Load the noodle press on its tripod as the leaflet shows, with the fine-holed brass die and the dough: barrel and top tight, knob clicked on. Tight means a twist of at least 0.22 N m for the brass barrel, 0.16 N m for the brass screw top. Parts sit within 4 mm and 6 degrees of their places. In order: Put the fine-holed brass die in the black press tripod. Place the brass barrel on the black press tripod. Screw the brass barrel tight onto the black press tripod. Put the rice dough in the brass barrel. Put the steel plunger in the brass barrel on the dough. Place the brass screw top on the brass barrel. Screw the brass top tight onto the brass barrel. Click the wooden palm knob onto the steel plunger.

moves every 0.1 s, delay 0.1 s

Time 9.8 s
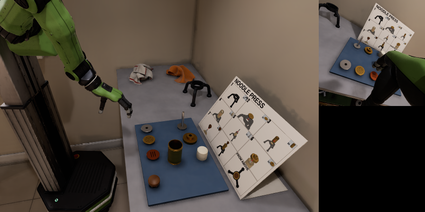C535 R454624421500600500600500498096t515488623i521606624m504606625r487607622e426511388

hold
Rm500498500
Ri498500500m500481499r500489501
Ri496500500m500456485r500458494
Ri495500500m502446462r502437467
Rm502461457r503451448
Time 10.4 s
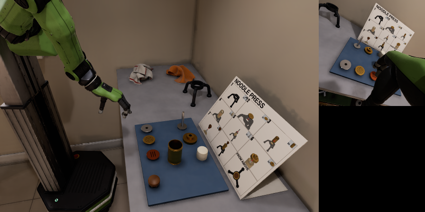C535 R454624421500600500600500498085t515488623i518605624m504570616r487575619e426511388

Ri498500500m502484470r502480459
Rr501497481
Rm500499494r500499493
Rm500500496r500500495
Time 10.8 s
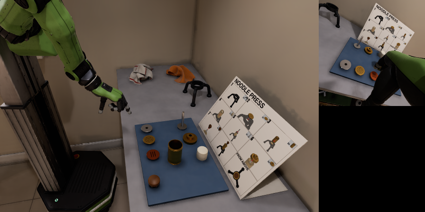C535 R454624421500600500600500498072t515488623i515605624m506544578r490540571e426511388

B501500505
Rr500501498 B505500519
R501500501 B509500537
B513501553
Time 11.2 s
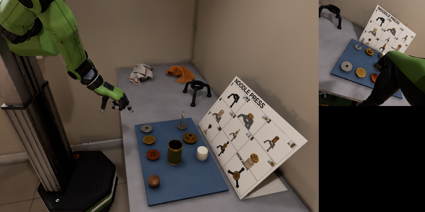C535 R456624424500600500600500502072t515488623i515606624m506544575r490540566e429511390

B516501563
B518501567
R500500501 B517501565
B514501557
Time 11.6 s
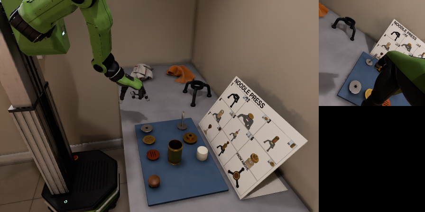C535 R473624445500600500598500520072t515488623i515606624m506544575r490540566e450510405

B511501543
B507500525
hold
R498499498
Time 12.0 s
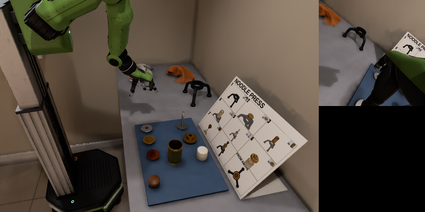C535 R481624459500600500595500530072t515488623i515606624m506544575r490540566e465510419

hold
hold
hold
hold
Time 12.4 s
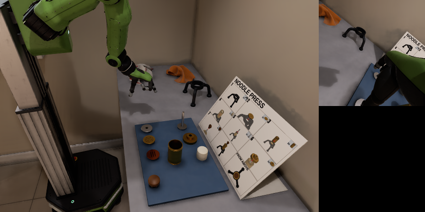C535 R480624458500600500595500530072t515488623i515606624m506544575r490540566e464510418

hold
hold
R498502489501504498500t500503501i500497501
R497504478503508497500t500511502i500489502
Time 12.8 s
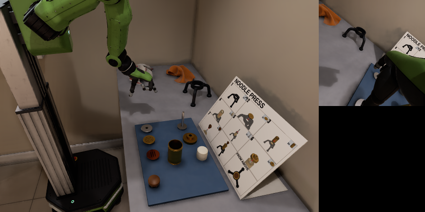C535 R480624458500600500596500530072t515488623i515605624m506544575r490540566e464510418

R495506468504512496500t500511501i500489501
R494507464504514495500t500512500i500488500
R492508465503515495500t500503500i500496500
R491508468502516495500t501520500i501479500m500500497r500500498
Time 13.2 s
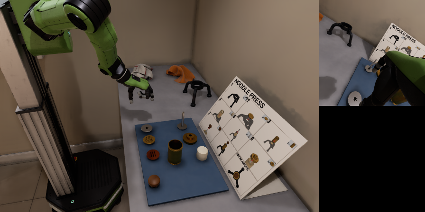C535 R479627445507600505599492512051t515502625i515591625m506544575r490540566e453523394

R491509470502516495500t500506500i500494500m500500499r500499500
R493509472502517495500t501521498i501480498m500500498r500500498
R495509473501517495500t499492499i499510499m500500502r500500501
R497510476500517496500i499511500
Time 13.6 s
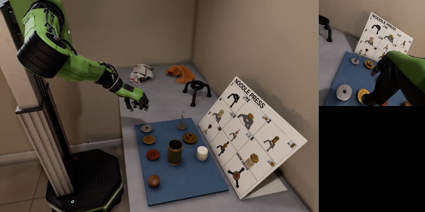C535 R476630432515599506598485488026t516518624i516574625m506544573r490540564e429545373

R498512481500518497500t499488500
R501512484500518498500
R504513488500518500500
R507513491500518501500
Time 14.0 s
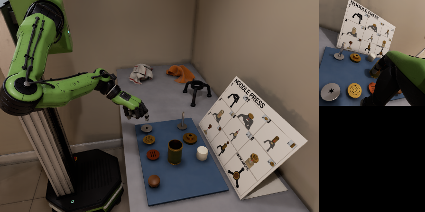C535 R476635424520598501591482464046t515505624i515588625m506544575r490540566e405573370

R510513495501518503500
R513512497501517505500
R515512500502517507500
R516510502502516508500
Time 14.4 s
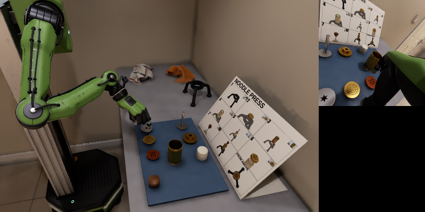C535 R480641422514599498580488442046t515505624i515588625m506544575r490540566e397600385

R518508502502515509500
R517506502502513509500
R511503502501508506500
hold
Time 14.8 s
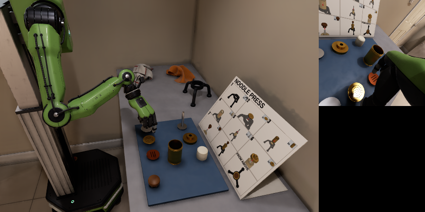C535 R486645424501600500567500426046t515505624i515588625m506544575r490540566e406614402

hold
R499499499500500500500
hold
hold
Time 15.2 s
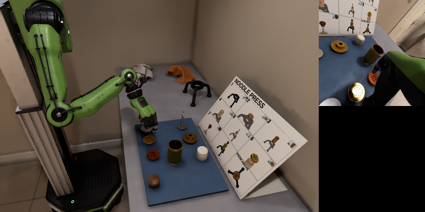C535 R487645423500600500567500426046t515505624i515588625m506544575r490540566e408615404

R501513500500495500500
R501525500500489500500
R500534500500485500500
R500536500500485499500
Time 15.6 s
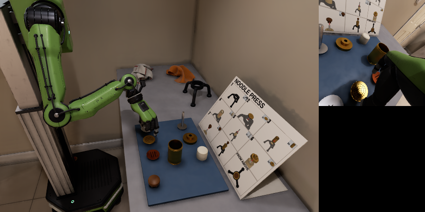C535 R487651423499600500574500433046t515505624i515588625m506544575r490540566e406615403

R500532501500487499500
R500525501500490500500
R500517501500493500500
R500512500500495500500
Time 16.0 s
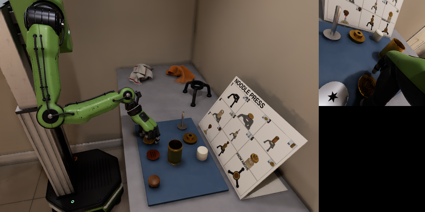C535 R487664423499600500584500446046t515505624i515588625m506544575r490540566e400616403

R500506500
hold
hold
hold
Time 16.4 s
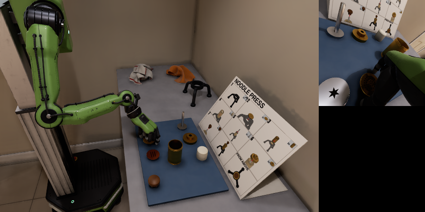C535 R487665423500600500586500449046t515505624i515588625m506544575r490540566e398616403

R500501500500498500500
R499499501500497499500
R499498501500498499500i501501500
Ri500501500
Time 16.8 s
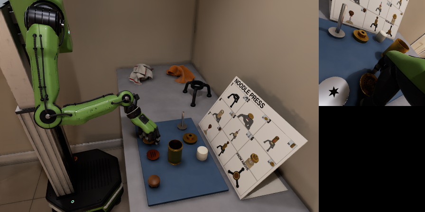C535 R487665424501600499588499452046t515505624i515588625m506544575r490540566e398616402

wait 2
Rt500505500i500495500
hold
Rt500505500i500495500
Rt500504500i500495500
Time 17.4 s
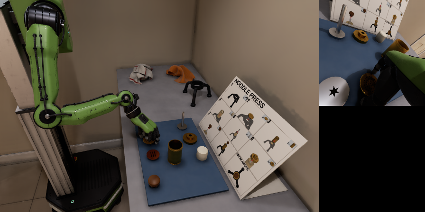C535 R487665424502600499588498452041t515508624i515585625m506544575r490540566e398615402

Rt500504500
Rt500502500m500500499
Rt500502500i500498500m500500498r500500498
Ri500497500m500500497
Rt500502500r500501498
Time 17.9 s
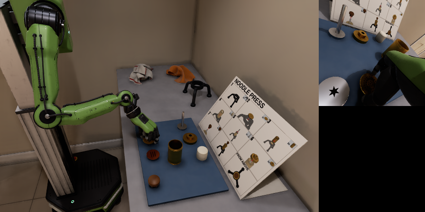C535 R487665424502600499588498452035t515513624i515581625m506544573r490540565e398615402

Rt500503500m500500498
R500500500i500497500r500500499
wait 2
R500496500500501500500
R500491500500503500500
R500485500500505500500
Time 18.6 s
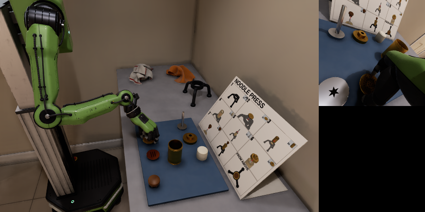C535 R487664424502600499587498451034t515513624i515580626m506544571r490541563e398615402

R500480500500507500500
R500475500500510500500
R500472500500511500500
R500473500500511501500
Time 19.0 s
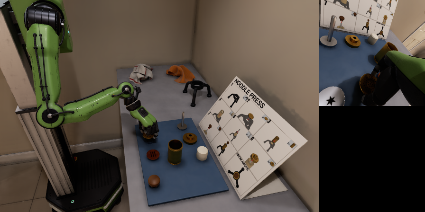C535 R487655423502600499581498441034t515513624i515580626m506544571r490541563e401615401

R501477500500509501500
R500486500500505500500
R500495500500502500500
hold
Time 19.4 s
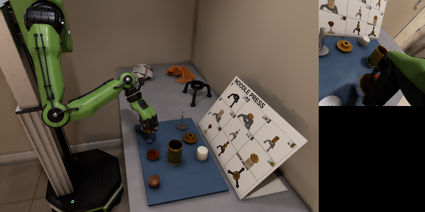C535 R487647424502600499574498433034t515513624i515580626m506544571r490541563e405614402

hold
hold
R500505500e500505500
R500513500e500513500
R499518500e500519500
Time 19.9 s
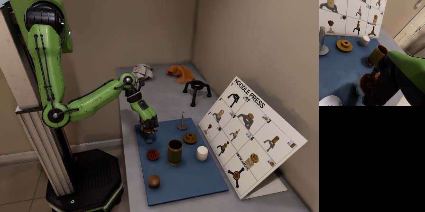C535 R487649423501600499574498432034t515513624i515580626m506544571r490541563e406615402

R500517501e500519500
R500511501e501513500
hold
hold
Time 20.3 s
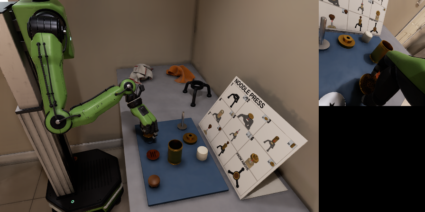C535 R487655424501600499574498432034t515513624i515580626m506544571r490541563e406622402

hold
hold
R498496502
R497492506500499500500
R499487512500497501500
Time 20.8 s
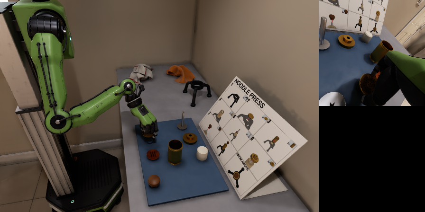C535 R487654424501600499574498432034t515513624i515580626m506544571r490541563e406622402

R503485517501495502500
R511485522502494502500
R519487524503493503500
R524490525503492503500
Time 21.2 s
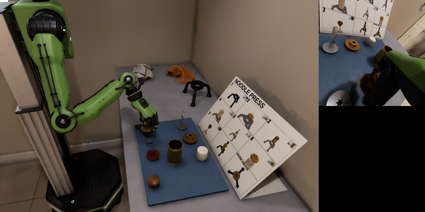C535 R488649430500600500578500437034t515513624i515580626m506544571r490541563e410625407

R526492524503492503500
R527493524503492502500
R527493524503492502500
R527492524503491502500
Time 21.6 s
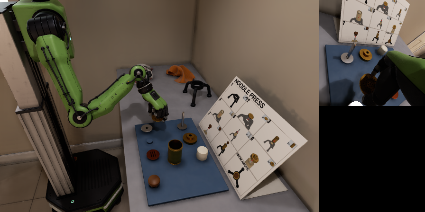C535 R498645441495600504584506446034t515513624i515580626m506544571r490541563e421628420

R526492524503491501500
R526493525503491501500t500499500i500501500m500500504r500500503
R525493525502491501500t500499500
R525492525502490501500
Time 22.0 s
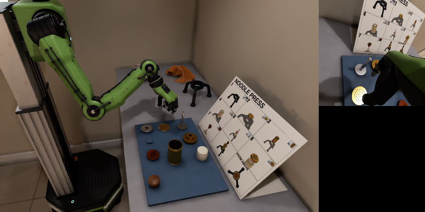C535 R509642451491599507590511458031t515515624i515578626m506544572r490540564e431627432

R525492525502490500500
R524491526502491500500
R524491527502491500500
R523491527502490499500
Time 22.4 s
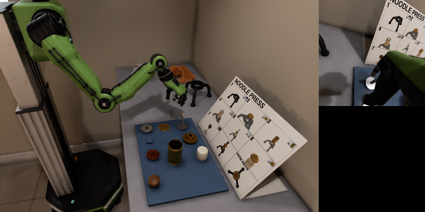C535 R519639462489599508595513471033t515514624i515579626m506544575r490541566e440624442

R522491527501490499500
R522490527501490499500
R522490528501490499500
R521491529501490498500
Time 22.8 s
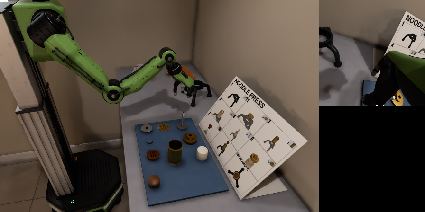C535 R528635473488599508598513485033t515514624i515579626m506544575r490541566e448618452

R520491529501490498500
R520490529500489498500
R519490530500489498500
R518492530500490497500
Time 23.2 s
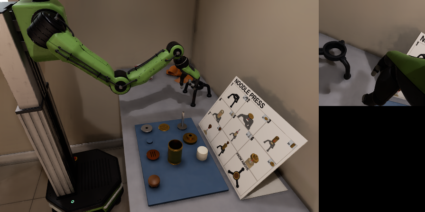C535 R537631485489599507599511501033t515514624i515579626m506544575r490541566e454611461

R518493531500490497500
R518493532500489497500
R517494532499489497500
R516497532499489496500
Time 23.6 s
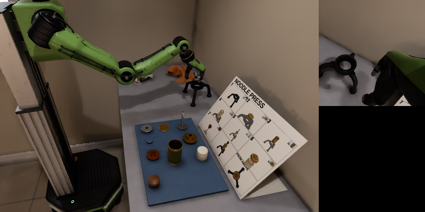C535 R544628498491599505598508516033t515514624i515579626m506544575r490541566e460603469

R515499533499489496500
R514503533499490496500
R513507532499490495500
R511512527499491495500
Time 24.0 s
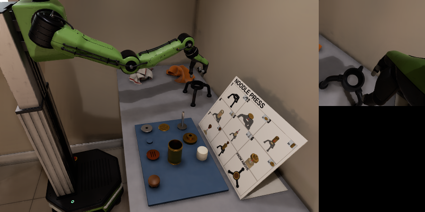C535 R551627512495600503595504531033t515514624i515579626m506544575r490541566e464593476

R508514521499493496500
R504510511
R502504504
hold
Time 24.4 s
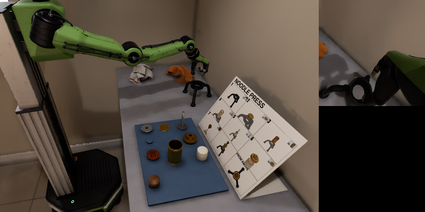C535 R554632521500600501591500541033t515514624i515579626m506544575r490541566e466586480

hold
R492502493501502501500t500504500i500496500
R484505484501504503500t500512500i500488500
R480507469501509505500t500512500i500488500
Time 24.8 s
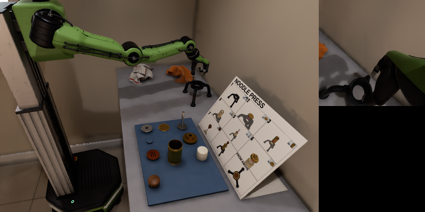C535 R553632520500600501592500540032t515515624i515579626m506544575r490541566e465588480

R481506457502513505500t500501500i500498500
R479507450501515504500t501512497i502487497m500500498r500500499
R478507448501515503500t500502500i500496500m500499500r500500501
R476506449500515503500t500503500
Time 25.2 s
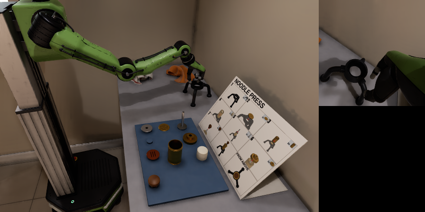C535 R545635504494600504597504524016t515525624i516567625m506544574r490541566e458604471

R473505450500516503500t501507499i501492498m500500499r500500499
R471504451500515502500t502525491i504475490m500500497r500500497
R469505452499515501500t499499501i499503501m500501500r500499500
R467505453498515501500t499490503i498513504m500500502r500500501
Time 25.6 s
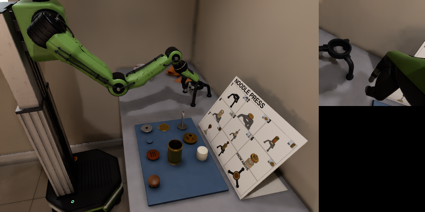C535 R535637483493600506600507503000t516538621i517553622m506543573r490541565e449616458

R465504455498515500500
R463504457498514499500
R462506459497514499500
R461509460497513499500
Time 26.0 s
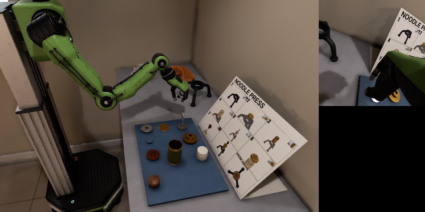C535 R521639465495600505598506482010t515529624i515565626m506543575r490540566e438625443

R462512460497513499500
R466518462497511498500
R473523466497509498500
R482525474498506499500
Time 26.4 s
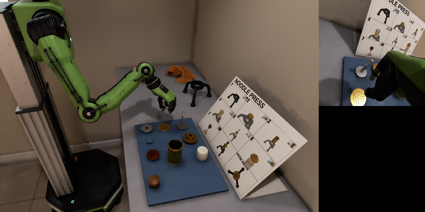C535 R506644448499600502593502464011t515528624i515565626m506543575r490540566e424629426

R491523482499504500500
R497514491
R500505497
hold
